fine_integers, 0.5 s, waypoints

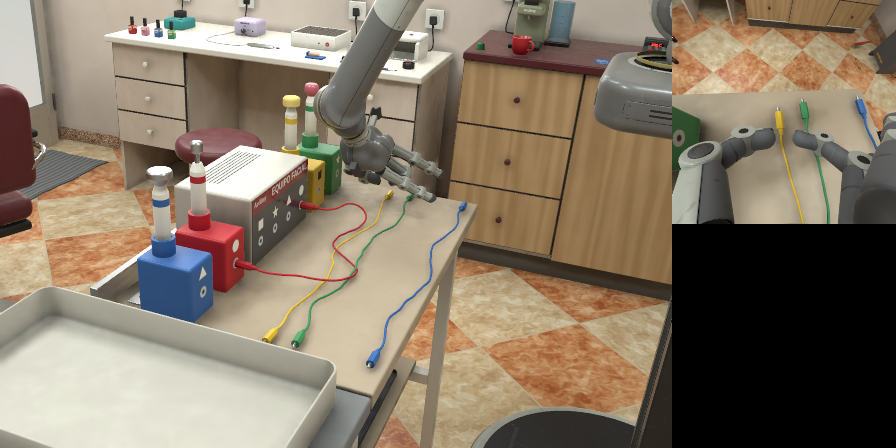R 588 -73 48, -17 -63 -76, -99 10 13, 20, tips 0 -23 158, 30 124 157, 0 21 160, -30 122 159. Camera 77 1376 651, 36 -83 -42, -91 -42 5
58766,-7335,4820,17145,-18163,4843,2014,0,-2253,15751,3034,12442,15704,0,2091,16014,-3034,12235,15914

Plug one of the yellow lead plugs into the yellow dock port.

58668,-9198,1172,16919,-18305,4855,1119,0,-1753,15751,3034,12424,15704,0,1591,16014,-3034,12434,15714
